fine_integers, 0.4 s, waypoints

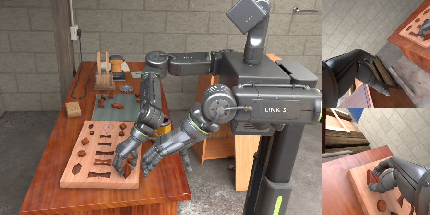R 475 158 46, 0 0 -100, 87 49 0, 27, tips 13 19 104, 20 59 105, 6 59 105, -8 35 47, -18 35 43. L 353 447 272, 0 0 -100, -100 0 0, 81, tips 13 10 103, 18 -89 104, 3 -90 105, -11 -90 102, -24 -88 86. Base. Camera 393 1040 720, -3 -90 -44, -100 1 4
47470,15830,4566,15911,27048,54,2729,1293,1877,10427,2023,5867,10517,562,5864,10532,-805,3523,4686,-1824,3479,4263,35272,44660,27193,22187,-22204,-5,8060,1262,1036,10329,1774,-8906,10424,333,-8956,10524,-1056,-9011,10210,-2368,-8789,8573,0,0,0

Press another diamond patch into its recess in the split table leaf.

47373,15826,4363,15911,27052,50,1251,1493,2977,10227,1959,5320,10409,533,5294,10373,-905,3623,4686,-1786,3442,4342,35289,44633,27210,22193,-22221,-7,8060,1262,1036,10329,1774,-8906,10424,333,-8956,10524,-1056,-9011,10210,-2368,-8789,8573,-17,28,0
